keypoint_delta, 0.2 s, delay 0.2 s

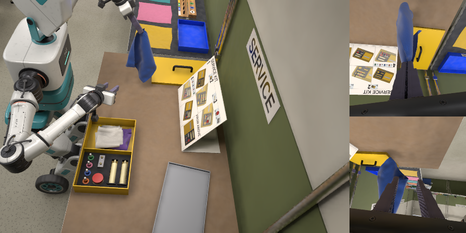R -174 941 922, 21 47 86, -97 0 24, 41. L -66 771 1149, 48 87 11, -28 4 96, 2. Base. Camera 1131, 10 77 63, 99 -13 0

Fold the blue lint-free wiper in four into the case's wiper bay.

R500500500 L498506515525488471515488478 B500500500
